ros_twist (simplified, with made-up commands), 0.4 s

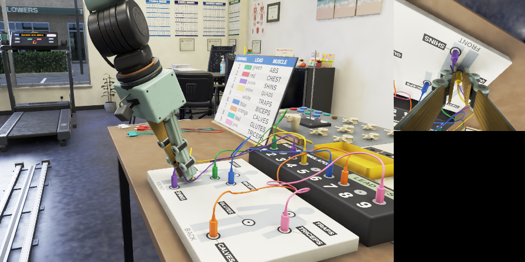R 671 -433 840, 40 14 -91, -35 94 0, 16. Base. Camera 454 -1122 1117, 33 91 -25, 94 -34 0

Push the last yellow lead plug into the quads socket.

twist: {linear: {x: -0.002, y: -0.002, z: 0.007}, angular: {x: 0.00, y: 0.00, z: 0.00}}
gripper: {position: 0.027}
cmd_vel: {linear: {x: 0.000, y: 0.000}, angular: {z: 0.000}}
